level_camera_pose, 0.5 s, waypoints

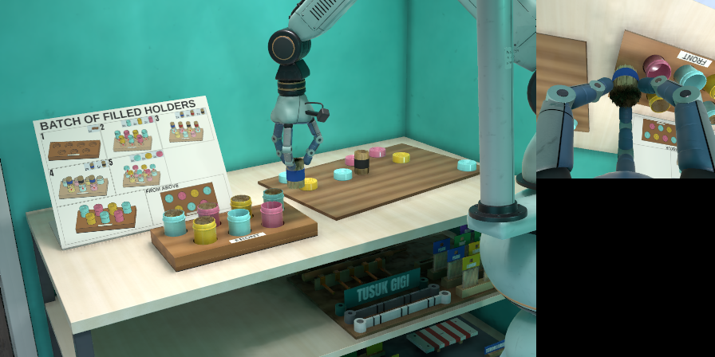R 36 437 1381, 0 100 1, -97 1 -22, 35, tips 0 -26 146, 22 13 146, -22 13 146. Base. Camera 602, -2 33 95, 100 5 0
R509609595500600501403501478035t500500500i500500500m500500500 B500500500

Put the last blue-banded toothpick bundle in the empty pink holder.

R496612586500600500403500478020t500512495i485492494m516491493
